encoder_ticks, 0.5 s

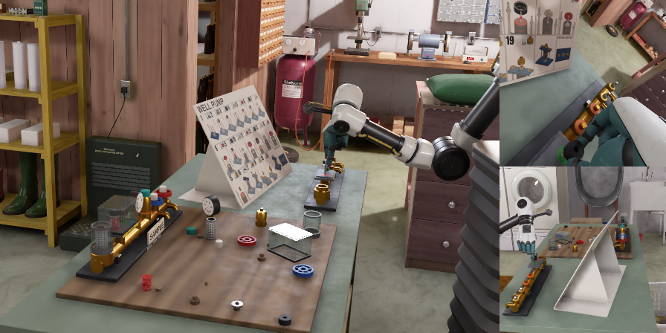R joints 20 10 95 -29 -109 73, 440 -395 991, 0 0 -100, 5 -100 0, 4, tips 17 33 124, 16 61 124, 7 45 62, -10 43 56, -22 42 51. Torso joints 446. Base. Camera 731 1382 1482, -3 -96 -28, -100 2 4
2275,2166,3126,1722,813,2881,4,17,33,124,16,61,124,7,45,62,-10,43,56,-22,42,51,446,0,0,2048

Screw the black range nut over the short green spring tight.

2217,2208,3215,1824,903,2722,16,16,24,124,15,69,125,7,44,65,-10,41,58,-22,40,54,446,0,0,2048
